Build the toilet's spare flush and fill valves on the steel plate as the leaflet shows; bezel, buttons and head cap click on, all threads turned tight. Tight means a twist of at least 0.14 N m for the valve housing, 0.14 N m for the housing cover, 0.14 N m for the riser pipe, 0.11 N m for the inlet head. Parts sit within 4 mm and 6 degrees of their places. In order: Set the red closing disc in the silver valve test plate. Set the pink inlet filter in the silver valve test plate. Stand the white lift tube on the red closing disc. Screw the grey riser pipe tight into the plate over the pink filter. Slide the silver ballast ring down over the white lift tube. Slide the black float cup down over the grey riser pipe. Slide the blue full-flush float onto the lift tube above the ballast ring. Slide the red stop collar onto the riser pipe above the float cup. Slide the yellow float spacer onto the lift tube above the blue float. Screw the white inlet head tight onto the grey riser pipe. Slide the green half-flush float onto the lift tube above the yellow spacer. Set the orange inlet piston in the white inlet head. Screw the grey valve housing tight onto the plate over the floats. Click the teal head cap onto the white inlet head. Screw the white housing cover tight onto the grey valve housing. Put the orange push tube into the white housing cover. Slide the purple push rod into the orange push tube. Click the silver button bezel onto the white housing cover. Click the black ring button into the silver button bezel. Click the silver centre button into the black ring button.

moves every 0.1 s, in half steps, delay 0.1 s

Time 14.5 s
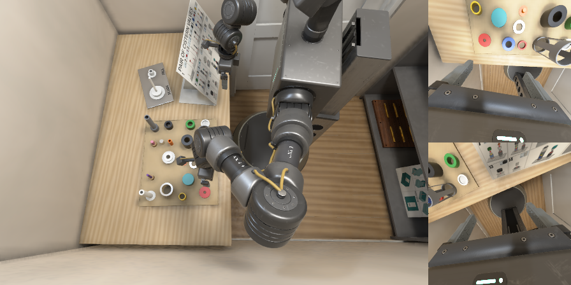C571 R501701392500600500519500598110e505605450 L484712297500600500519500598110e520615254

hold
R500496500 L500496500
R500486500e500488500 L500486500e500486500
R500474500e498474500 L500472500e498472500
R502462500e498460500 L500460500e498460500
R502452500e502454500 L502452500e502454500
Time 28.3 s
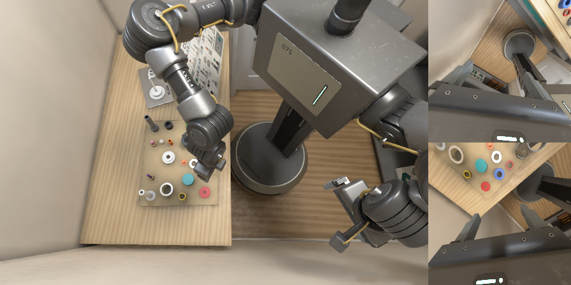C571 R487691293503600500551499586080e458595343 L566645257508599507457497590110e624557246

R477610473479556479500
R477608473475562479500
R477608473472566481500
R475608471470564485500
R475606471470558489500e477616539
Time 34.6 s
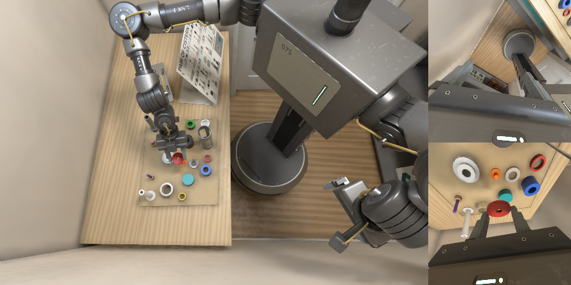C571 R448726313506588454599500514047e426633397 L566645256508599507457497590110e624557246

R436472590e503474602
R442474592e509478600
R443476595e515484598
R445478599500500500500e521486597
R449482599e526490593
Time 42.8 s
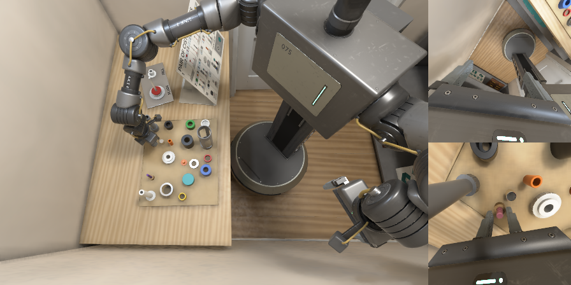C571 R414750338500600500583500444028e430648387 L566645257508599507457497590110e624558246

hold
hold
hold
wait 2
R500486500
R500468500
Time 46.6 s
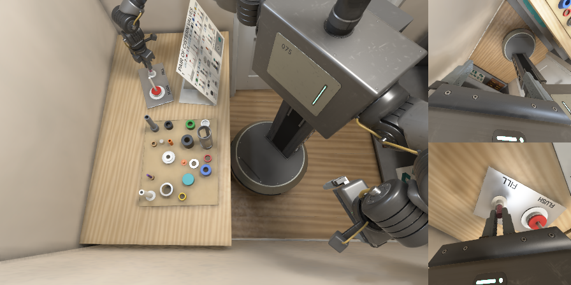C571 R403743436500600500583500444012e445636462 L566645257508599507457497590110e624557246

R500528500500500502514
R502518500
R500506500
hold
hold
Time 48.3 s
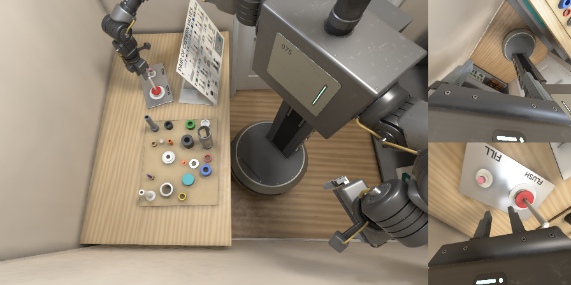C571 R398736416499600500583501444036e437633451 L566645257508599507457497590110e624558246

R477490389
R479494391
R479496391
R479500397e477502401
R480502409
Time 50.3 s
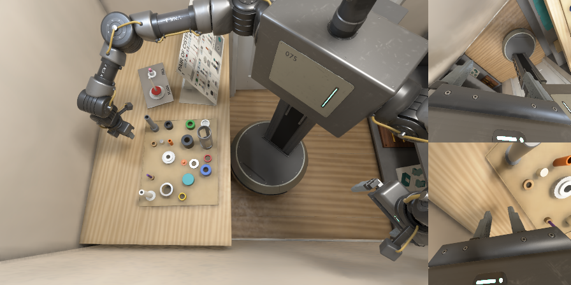C571 R392734338500600500592500460036e421636384 L586645257507599509442497581110e645558257

hold
R495502505
hold
hold
L502500499
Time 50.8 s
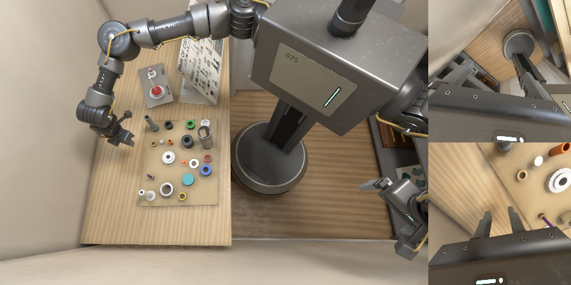C571 R392735333500600500593500463036e420636379 L589645258507599509439497579110e649558260

hold
hold
R505496487
R514492468
R525484440
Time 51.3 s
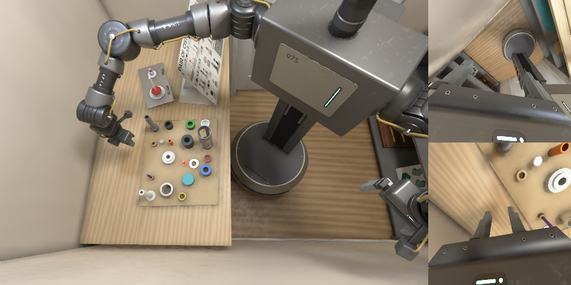C571 R393734332500600500593500463036e420635378 L589645257507599509439497579110e648557260

R535478418
R540474405
R540474403
R540476407
R540476405
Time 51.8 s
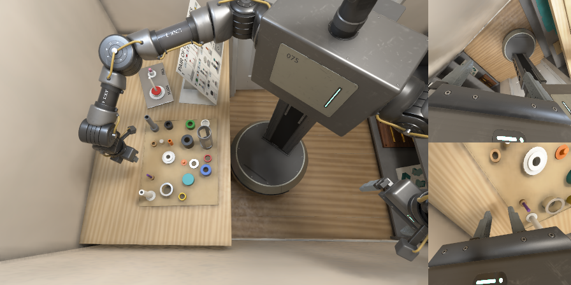C571 R401729311500600500593500463036e425634362 L590645257507599509439497579110e648557260

R540476403
R540476405
R536480412
R531486423
R524492446
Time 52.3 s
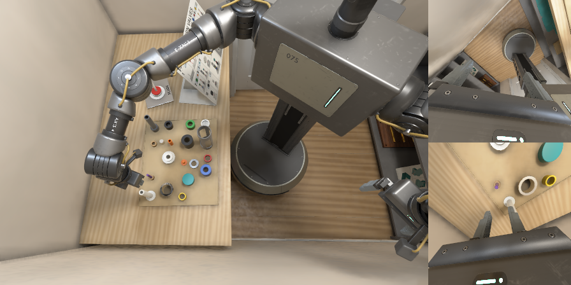C571 R411723287500600500593500463036e436633339 L590645257507599509439497579110e648557260

R514498468
R503500486
R501502496
hold
R500500500
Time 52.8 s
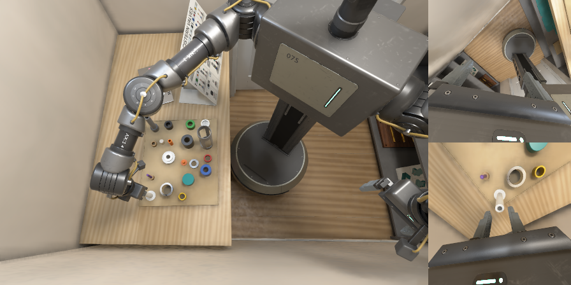C571 R415722278500600500593500463036e444634329 L590645257507599509439497579110e648557260

hold
R500506500
R498518500
R498534500
R500548500
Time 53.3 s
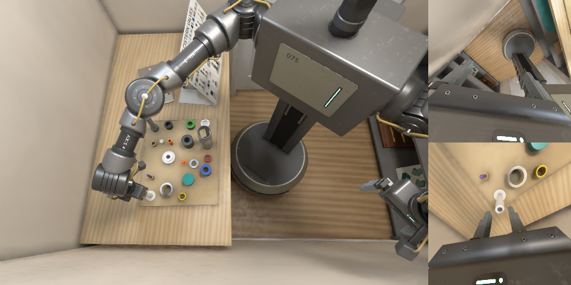C571 R414724278500600500593500463036e444636329 L590645257507599509439497579110e648557260

R500548500
R500534500
R500516498
hold
hold
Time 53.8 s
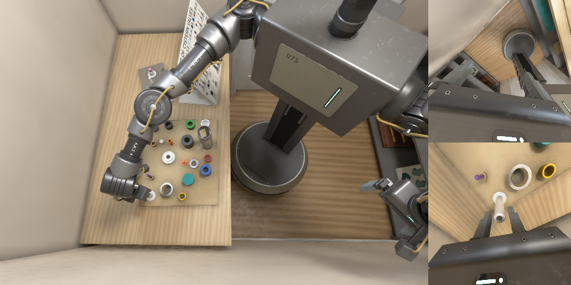C571 R415733278500600500593500463036e448643326 L590645257507599509439497579110e648557260

R500500500500500500474
hold
hold
hold
hold
hold
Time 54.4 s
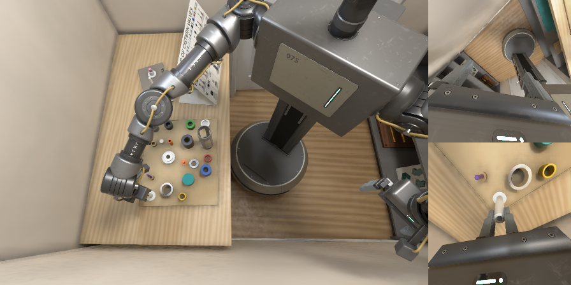C571 R415733278500600500593500463020e448643326 L590645257507599509439497579110e648557260

hold
hold
R500484500
R498466501
R493448504
R487440509
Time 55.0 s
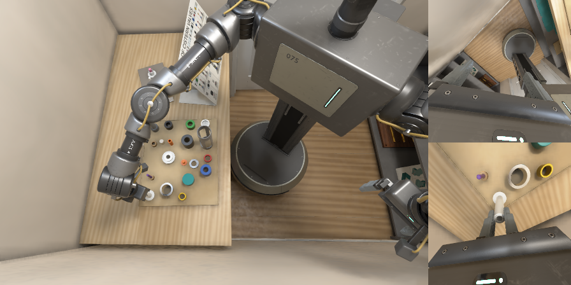C571 R414729278500600500593500463019e447640327 L590645257507599509439497579110e648557260

R463442532
R441452555
R442468585
R462482602
R493492603
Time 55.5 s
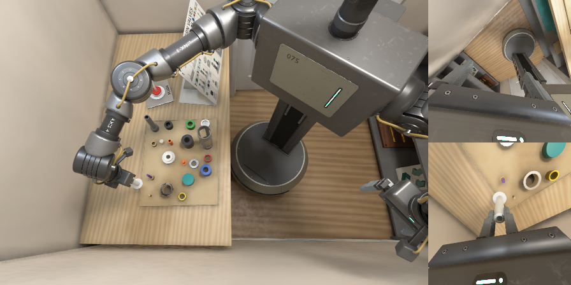C571 R404717292499600500593501463019e437630338 L590645257506599509439497579110e648557260

R518500593
R527504566
R526508537
R516506512
hold
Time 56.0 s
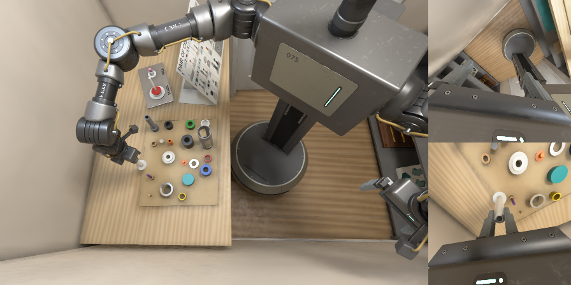C571 R407718310500600500593500463019e424628364 L590645258506599509439497579110e648557260

R500500500
R500500502
hold
hold
B500500499
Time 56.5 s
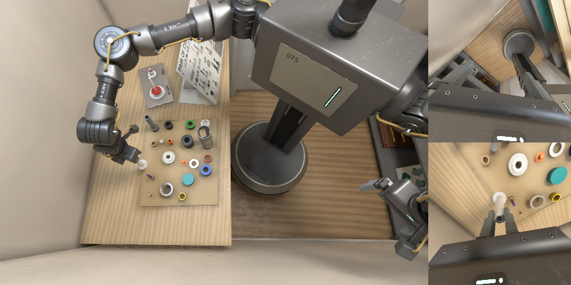C571 R407718310500600500593500463019e424628364 L590645257507599509439497579110e648557260

B500500489
B501500472
R497500503 B502500455
R495502505 L493498503 B502500446
B502500444
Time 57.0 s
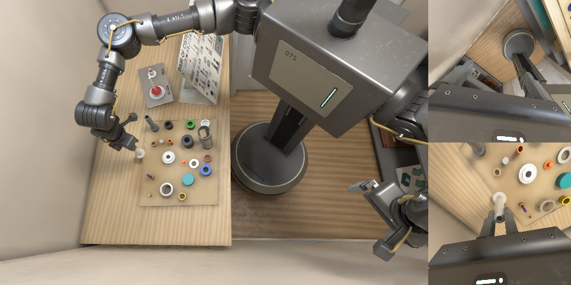C571 R402718326500600500589500454019e424628375 L579645256507599508447497585110e640557254

R500500502 B502500450
B501500465
B500500484
R506496494 L508502498
hold
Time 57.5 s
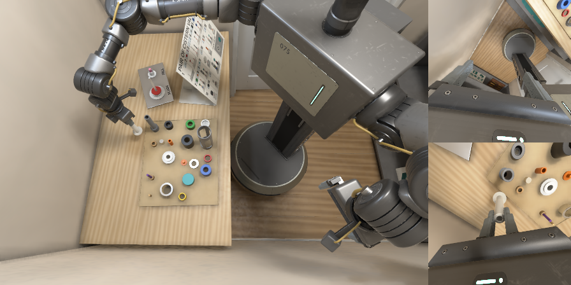C571 R398718349500600500582500443019e426628399 L563645257509599507459497591110e621557245

L502500498
hold
hold
hold
hold
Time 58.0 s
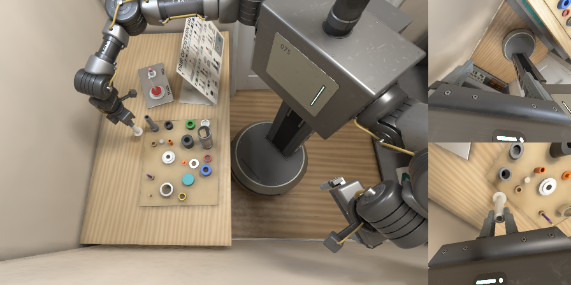C571 R398718349500600500582500443019e426628398 L564645256508599507459497591110e622557245

hold
R504490512e498486516
R508482530e500470530
R511466556
R517454576e505454582
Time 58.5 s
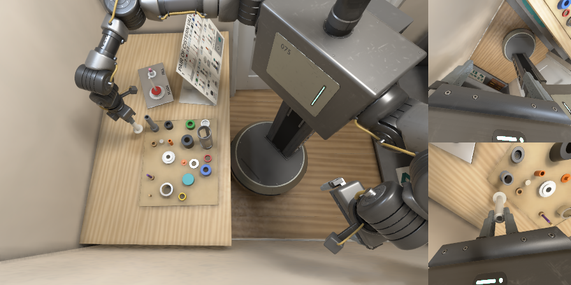C571 R399715352500600500582500443019e426625401 L564645256508599507459497591110e622557245

R521448588e509456592
R525448590e515464598
R523450590e521462594
R523454592e525468588
R523456592e529476588
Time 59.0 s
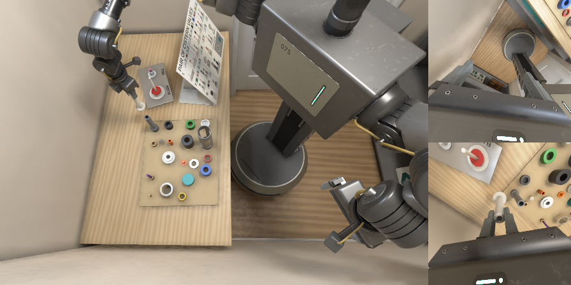C571 R405702376499600500582500443019e429615425 L564645256508599507459497591110e622558245

R523458594
R523462598e539492591
R523472598e541496585
R521490586e537508573
R515508568
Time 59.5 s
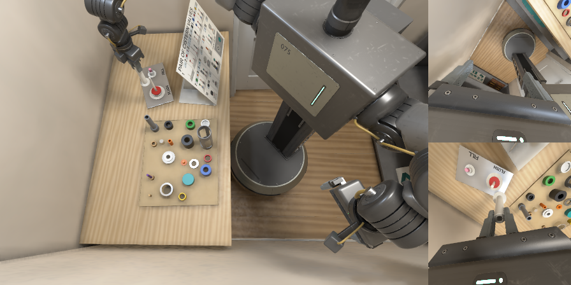C571 R411693400500600500582500443019e439611449 L564645256508599507459497591110e622558245

R509520542
R504522518
R500514504
R500504500
hold
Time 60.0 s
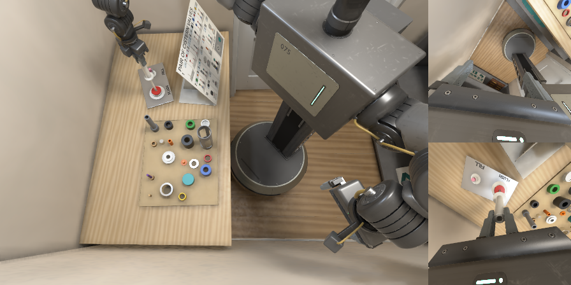C571 R412697408500600500582500443019e443615458 L564645256508599507459497591110e622557245

hold
hold
R498504500
R498510500
R498514500
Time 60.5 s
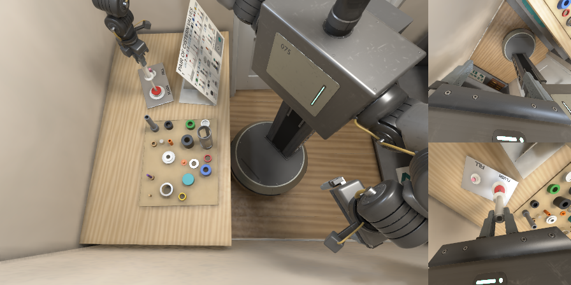C571 R412698408500600500582500443019e443615458 L564645256508599507459497591110e622557245

R500518500
R500534500
R500554500
R500570500
R500580502
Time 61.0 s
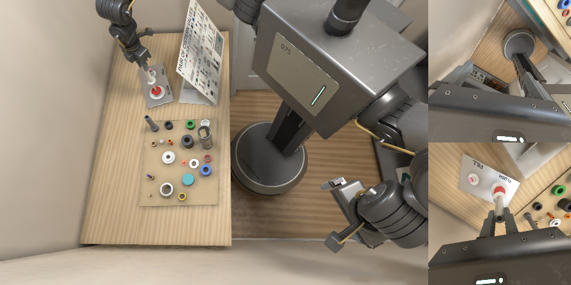C571 R412707408500600500582500443019e442618457 L564645256508599507459497591110e622557245

R500578500e490536490
R500568500e492538494
R500548502e496534498
R500532502500500500515
R502514500
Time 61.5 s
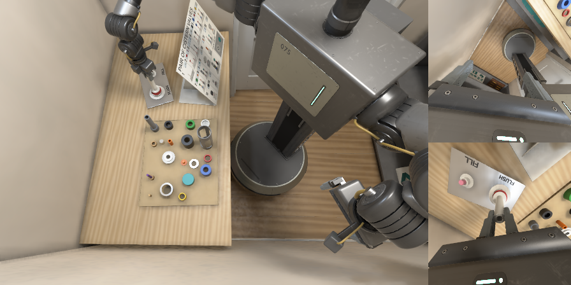C571 R412725408500600500582500443019e439626454 L564645256508599507459497591110e622557245

hold
hold
R500500500
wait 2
R500484500
R500464498500500500503
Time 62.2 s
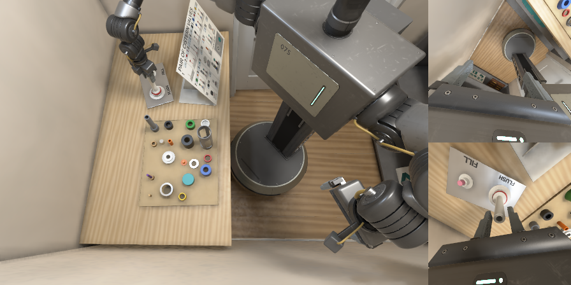C571 R412725408500600500582500443034e439628454 L564645256508599507459497591110e622558245

R500436494
R500418486
R503418464
R503434438500500500500
R503464416
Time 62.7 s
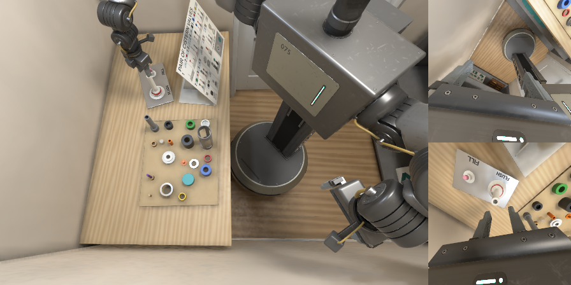C571 R412708403500600500582500443037e440623455 L564645256508599507459497591110e622558245

R501488402
R501508396e461486405
R503522398e465492403
R503532402e471500408
R503538406
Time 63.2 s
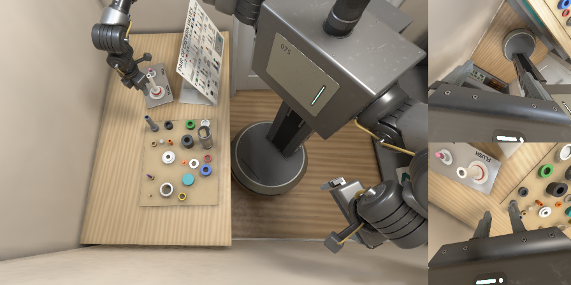C571 R413708378500600500582500443037e431618434 L564645256508599507459497591110e622557245

R503540414
R503538426
R501530450
R500520472
R500510490
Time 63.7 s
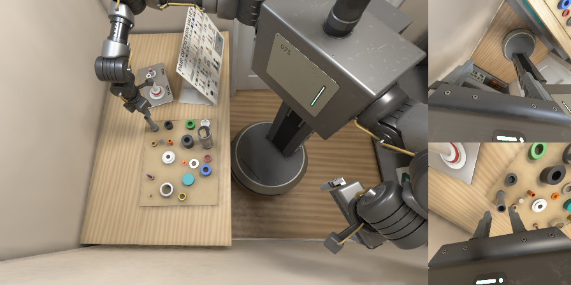C571 R413717359500600500582500443037e427622413 L564645256508599507459497591110e622557245

hold
hold
hold
hold
R500514500
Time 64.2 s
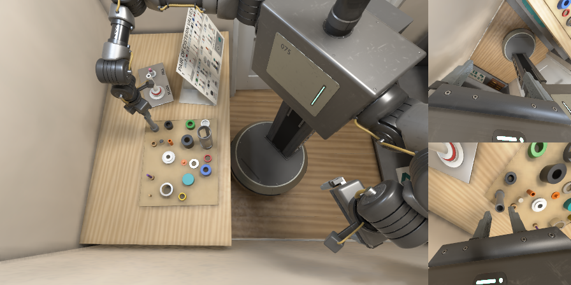C571 R413718358500600500582500443037e426623412 L564645256508599507459497591110e622557245

R500530500
R502546500
R500550500
R500542500
R500526500
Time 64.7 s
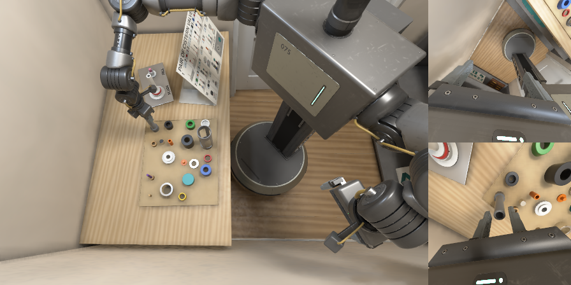C571 R413728358500600500582500443037e426628410 L564645256508599507459497591110e622557245

R500512500
hold
hold
R500500500500500500475
hold
hold
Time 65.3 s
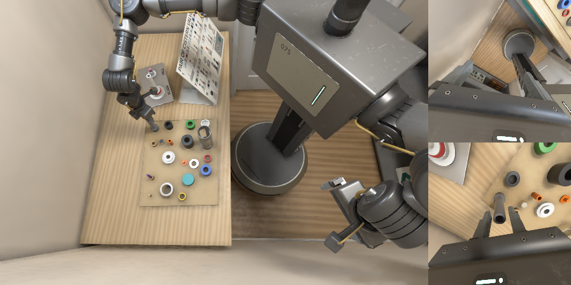C571 R413730358500600500582500443037e426630410 L564645256508599507459497591110e622557245

hold
hold
hold
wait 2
R502486502
R500470502
